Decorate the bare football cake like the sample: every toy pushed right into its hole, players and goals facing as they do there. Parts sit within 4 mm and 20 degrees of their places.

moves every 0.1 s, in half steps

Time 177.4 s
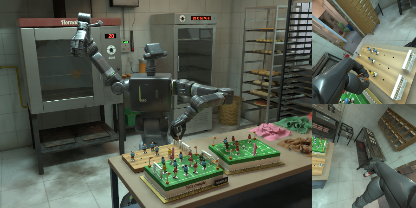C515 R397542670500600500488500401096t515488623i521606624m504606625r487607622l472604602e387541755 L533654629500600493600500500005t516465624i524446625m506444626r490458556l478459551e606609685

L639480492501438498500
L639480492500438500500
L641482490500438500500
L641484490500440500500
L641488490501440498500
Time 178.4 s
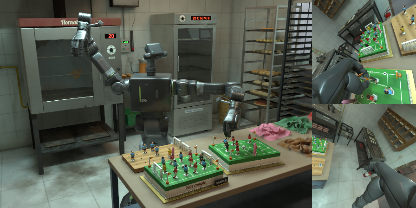C515 R397542670500600500488500401096t515488623i521606624m504606625r487607622l472604602e387541755 L602649625506600497551500586005t516465624i524446625m506444626r490458556l478459551e626607721

L639508489501438498500
L637510488501440498500
L639512489498438499500
L639516489499438497500
L641518490501438498500t499493498m500505497r499499500
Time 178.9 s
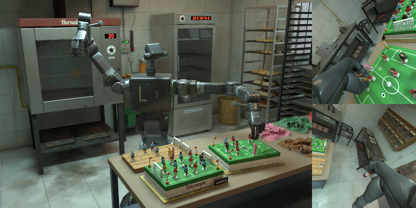C515 R398542670500600500488500401096t515488623i521606624m504606625r487607622l472604602e387541755 L636652623507600501501499600005t516465624i524446625m506444626r490458556l478459551e627607724

L636520489501440498500
L621520491498446499500
Re500502500 L601520492499454497500e491498464
L571518493499468497500
L543516493499480497500
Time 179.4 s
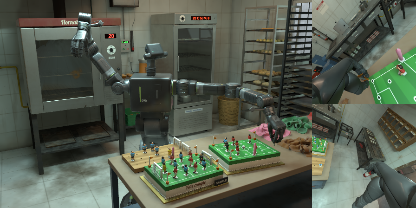C515 R398542670500600500488500401096t515488623i521606624m504606625r487607622l472604602e387541755 L662657622506600503464499593005t515466624i524447625m506444625r489457556l478458551e625608717

L518516495498490499500
L505514496500496500500
L498510499
L496508499
Lt501492498m500504498
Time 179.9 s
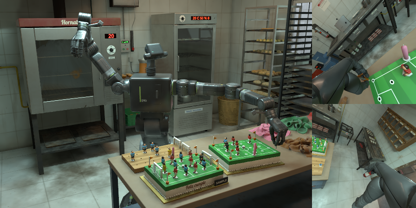C515 R397542670500600500488500401096t515488623i521606624m504606625r487607622l472604602e387541755 L663661621506600503461499592005t515466624i524447625m506444625r489457556l478458551e624608715

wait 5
L495498497
hold
hold
L497496501
hold
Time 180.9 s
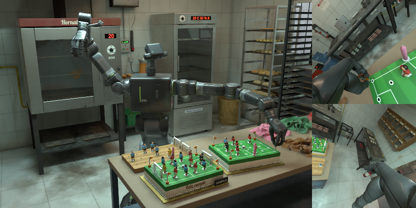C515 R397542670500600500488500401096t515488623i521606624m504606625r487607622l472604602e387541755 L663661621506600503461499592005t515465624i524447625m506444625r489457556l478458551e624608715

hold
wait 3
L493506500504500501500
L488514499506500502500
L491516499506500502500
L499512497
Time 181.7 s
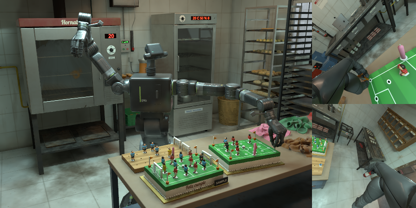C515 R397542670500600500488500401096t515488623i521606624m504606625r487607622l472604602e387541755 L661663621505600506461496592005t515465624i524447625m506444625r489457556l478458551e624609714

L504510498
L504510498
L500510500
L497514501
L497516501
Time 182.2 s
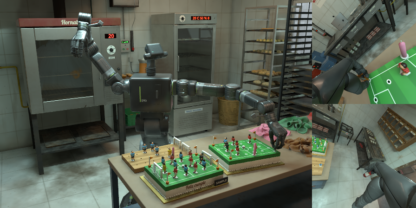C515 R397542670500600500488500401096t515488623i521606624m504606625r487607622l472604602e387541755 L662666621505600506461496592005t515465624i524447625m506444625r489457556l478458551e623609712

L497518501
L498514499
L497512501
hold
hold
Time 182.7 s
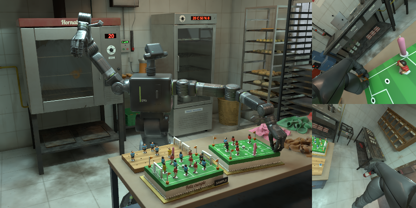C515 R397542670500600500488500401096t515488623i521606624m504606625r487607622l472604602e387541755 L662669621505600506461496592005t515466624i524447625m506444625r489457556l478458551e623610712

hold
hold
L500498500t501496499i499502500m500502499
L500496500t500499500i500499500m500501500
Lt500501500m500499500
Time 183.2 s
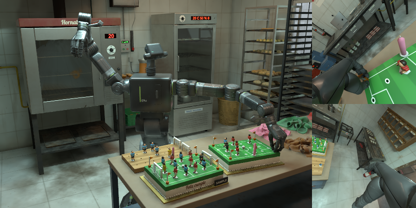C515 R397542670500600500488500401096t515488623i521606624m504606625r487607622l472604602e387541755 L662669621505600506461496592007t515466624i524446625m506444626r489457556l478458551e623610712

L498496499t500502500i500498500m500498500
Lt500502500i500498500m500497500
Lt500503500i500497500m500497500
L497490501t500508500i500489500m500491500r500502503l500501503
L497478501t500509500i500484500m500490500r501503504
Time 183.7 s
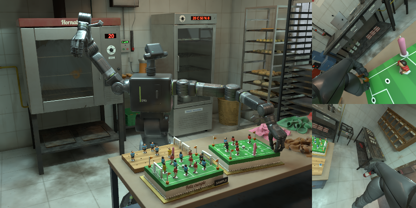C515 R398542670500600500488500401096t515488623i521606624m504606625r487607622l472604602e387541755 L662669621505600506461496592020t515473624i524438625m506436625r490458558l478459553e623610712

L498460499t500505500i500488500r500502506l501502506
L496444499t500502500i500495500m500496500
L486432500r500500502l500500503
L470430501r500500502l500500502
L444436503r500500502
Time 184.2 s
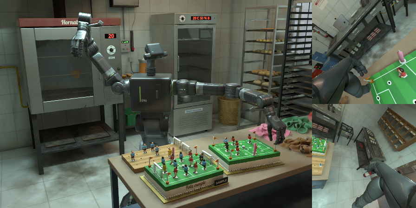C515 R397542670500600500488500401096t515488623i521606624m504606625r487607622l472604602e387541755 L659655621505600506461496592031t515476624i524430625m506430625r490460563l478461558e624608714

L417446504501500498500r500500502
L389458506501498496500r500500502l501500501
L370470505r500500502
L362480507501498496500
L359488507
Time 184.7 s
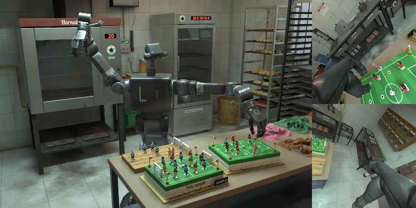C515 R397542670500600500488500401096t515488623i521606624m504606625r487607622l472604602e387541755 L631647623508599506460498592031t515476624i524430625m506430625r490460566l479461559e626607720

L359496507502498497500
L359500507
L360504506502498497500e488494460
L360508506e485492451
L360512506502500497500e475492437
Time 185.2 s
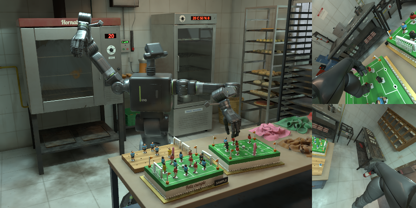C515 R397542670500600500488500401096t515488623i521606624m504606625r487607622l472604602e387541755 L598648624511599507459498591031t515476624i524430625m506430625r490460566l479461559e623606713

L359516507502500497500e472500432
L361516508501498496500e463498423
L359520507e451498413
L361522508502498497500e441500409
L362524507502498497500e430504404
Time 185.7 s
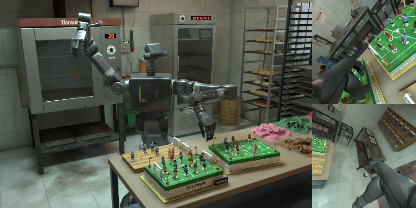C515 R397542670500600500488500401096t515488623i521606624m504606625r487607622l472604602e387541755 L565653626514599508457499590031t515476624i524430625m506430625r490460566l479461559e614606694

L359522507502498497500e420504404
L359526507501498496500e408508405
L362520507e399508414
L366524507502500497500e394510422
L378524508502500497500e393496433
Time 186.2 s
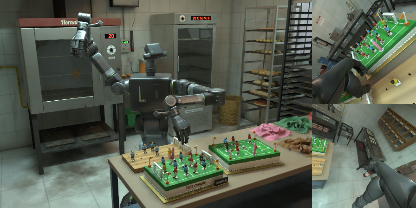C515 R397542670500600500488500401096t515488623i521606624m504606625r487607622l472604602e387541755 L532659628517598509456499590031t515476624i524430625m506430625r490460566l479461559e591607672

L398522507e406478450
L429518504498498499500e428472467
L456518504e455486481
L482516502500500500500
L496514502
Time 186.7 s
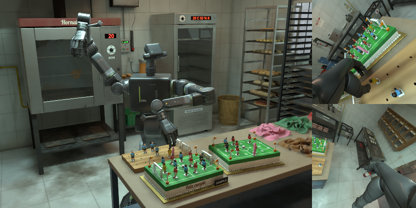C515 R397543670500600500488500401096t515488623i521606624m504606625r487607622l472604602e387541755 L518664629519598509456500590031t515476624i524430625m506430625r490460566l479461559e575604664

L502510501
L502508501
L502504501
hold
hold
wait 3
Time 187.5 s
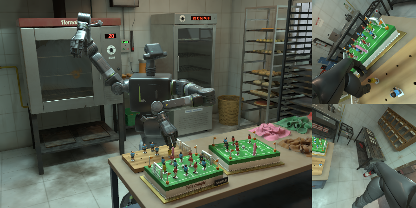C515 R397542670500600500488500401096t515488623i521606624m504606625r487607622l472604602e387541755 L518665629518598509456500590031t515476624i524430625m506430625r490460566l479461559e575605664

hold
L504498501
hold
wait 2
L499514504500498500500t500498500i500502500m500503500
L498528506500496500500t500495500i500505500m500505500
